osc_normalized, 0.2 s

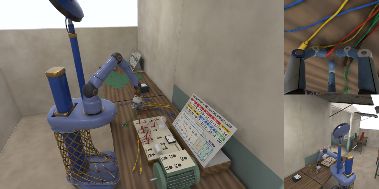R 386 297 13, -1 0 -100, 35 -94 0, 28, tips 0 -22 132, 19 11 133, -19 11 133. Base. Camera 472 -1036 909, -3 88 -48, 100 3 1

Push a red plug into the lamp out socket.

[0.002, 0.009, -0.061, -0.004, 0.001, 0.004, 0.60, 0.000, 0.000, 0.000, 0.000, 0.000, 0.000, 0.000, 0.000, 0.000, 0.000, 0.000, 0.000]
